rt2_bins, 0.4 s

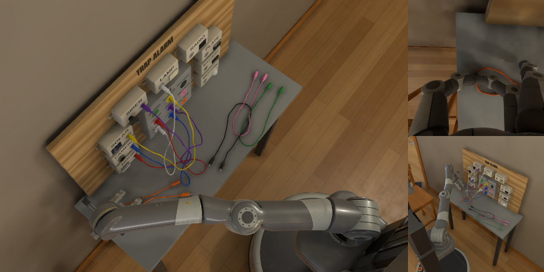R 648 574 14, 28 -2 -96, 9 -100 4, 0, tips 0 -11 158, 30 100 175, 0 7 161, -30 117 163. Base. Camera 234 574 1490, 26 -28 -92, -70 -71 3

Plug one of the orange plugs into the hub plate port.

0 119 124 166 129 123 127 255 128 126 129 128 126 128 128 132 131 128 121 132 128 128 128
